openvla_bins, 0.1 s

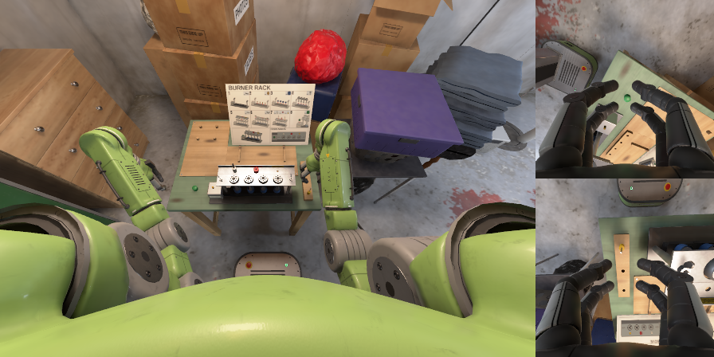R 183 -6 728, 0 47 88, -100 0 0, 34, tips 18 -25 147, 18 25 147, -18 24 146, -18 -25 147. L -430 26 695, 0 46 89, -51 -76 40, 18, tips 19 17 146, 18 -17 146, -18 -17 147, -18 17 146. Base. Head 0 62. Camera 788, 0 -47 -88

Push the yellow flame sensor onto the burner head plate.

129 131 135 128 128 128 69 128 128 128 128 128 128 128 128 128 128 128 128 128 128 128 128 128 128 37 128 128 128 128 128 128 128 128 128 128 128 128 128 128 128 128 128
